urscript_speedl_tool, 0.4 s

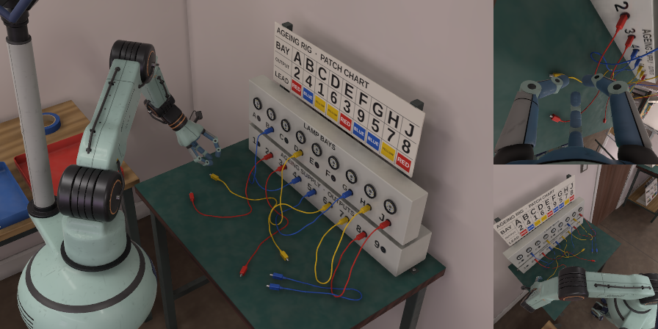R -119 1246 1592, 62 78 -12, 45 -48 -76, 25, tips 0 -21 147, 18 10 147, -17 10 146. Base. Camera 2090, 0 63 78, 100 0 0

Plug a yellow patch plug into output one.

speedl(in_tool([0.004, 0.033, 0.015, 0.62, 0.25, -1.06]), a=5)
rq_move(211)
set_thumb([0.000, 0.000, 0.000])
set_index([0.000, 0.000, 0.000])
set_middle([0.000, 0.000, 0.000])
set_base([0.000, 0.000, 0.000])
